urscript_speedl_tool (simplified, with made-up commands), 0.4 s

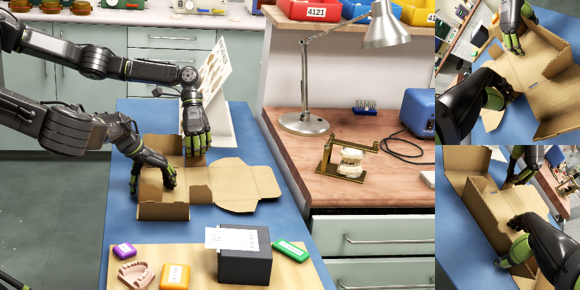R -128 761 1308, 1 100 -4, 85 1 52, 85, tips 15 -3 124, 21 97 125, 4 97 125, -13 98 122, -28 98 105. L -20 727 1465, 12 99 2, -13 0 99, 0, tips 15 -39 124, 24 -51 125, 4 -52 125, -13 -52 122, -28 -50 109. Base. Camera 778, 3 43 90, 100 -8 0

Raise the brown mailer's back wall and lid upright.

right: speedl(in_tool([0.000, 0.000, 0.000, 0.00, 0.00, 0.00]), a=5)
right: rq_move(10)
right: set_thumb([0.000, 0.000, 0.000])
right: set_index([0.000, 0.000, 0.000])
right: set_middle([0.000, 0.000, 0.000])
right: set_ring([0.000, 0.000, 0.000])
right: set_little([0.000, 0.000, 0.000])
left: speedl(in_tool([0.031, -0.001, -0.010, 0.00, -0.55, -0.01]), a=5)
left: rq_move(255)
left: set_thumb([0.001, -0.002, -0.001])
left: set_index([0.000, 0.000, 0.000])
left: set_middle([0.000, 0.000, 0.000])
left: set_ring([0.001, 0.000, -0.003])
left: set_little([0.000, 0.000, 0.000])
set_base([0.000, 0.000, 0.000])
